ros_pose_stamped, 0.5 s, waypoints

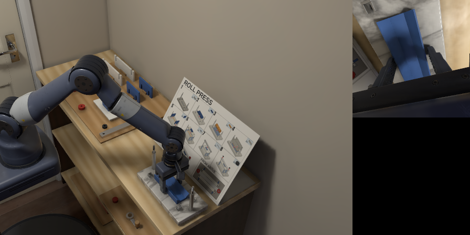R 435 -414 41, 0 0 -100, -100 5 0, 63. Base. Camera -165 -1126 1122, 50 59 -63, 78 -62 4
pose: {position: {x: 0.4349, y: -0.4139, z: 0.0409}, orientation: {x: -0.689, y: 0.725, z: 0.001, w: 0.002}}
gripper: {position: 0.0627}
base: {forward: 0.0000, left: 0.0000, turn_left: 0.000}

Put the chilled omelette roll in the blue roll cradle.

pose: {position: {x: 0.4356, y: -0.4047, z: 0.1162}, orientation: {x: -0.731, y: 0.682, z: -0.004, w: -0.006}}
